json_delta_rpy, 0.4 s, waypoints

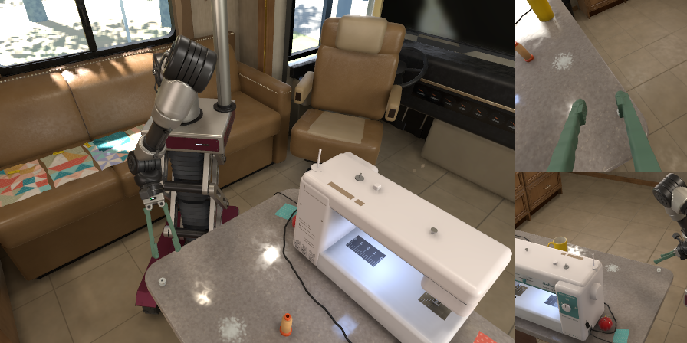R 542 85 115, 63 34 -70, 46 -89 -2, 44. Camera 1116 394 869, -78 -7 -62, -10 99 1

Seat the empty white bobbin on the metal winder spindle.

{"arm": {"position": {"x": 31.1, "y": -22.9, "z": -56.2}, "rotation": {"roll": -0.7, "pitch": -1.1, "yaw": -9.4}}}
